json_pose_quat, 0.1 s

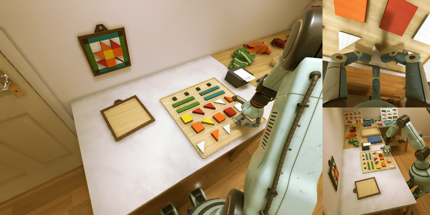R 253 -383 34, 1 -1 -100, -17 -99 1, 25, tips 0 -21 132, 17 10 132, -17 9 133. Base. Camera 45 177 664, 58 -27 -77, -43 -90 0
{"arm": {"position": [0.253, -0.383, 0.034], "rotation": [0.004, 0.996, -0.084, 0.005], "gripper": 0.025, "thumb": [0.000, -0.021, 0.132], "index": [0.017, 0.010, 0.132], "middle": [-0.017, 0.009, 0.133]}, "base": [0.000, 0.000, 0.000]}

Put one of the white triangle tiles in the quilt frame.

{"arm": {"position": [0.269, -0.351, 0.054], "rotation": [0.002, 0.996, -0.084, 0.000], "gripper": 0.010, "thumb": [0.000, -0.016, 0.128], "index": [0.008, 0.005, 0.127], "middle": [-0.008, 0.005, 0.126]}}
